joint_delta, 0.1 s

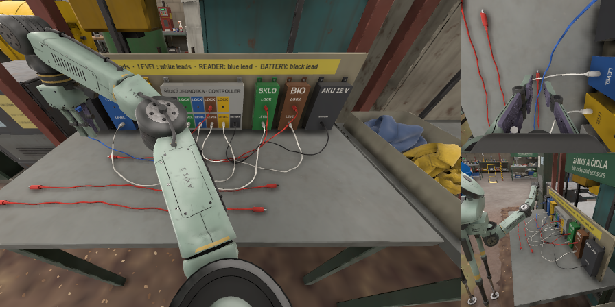R joints -20 112 -79 47 101 -109 -17, 668 461 131, 0 7 -100, 100 -4 0, 21. Torso joints 522. Base. Head 0 42. Camera 239 0 409, 74 0 -67, 0 -100 0

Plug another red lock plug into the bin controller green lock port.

R471482478486488511513500
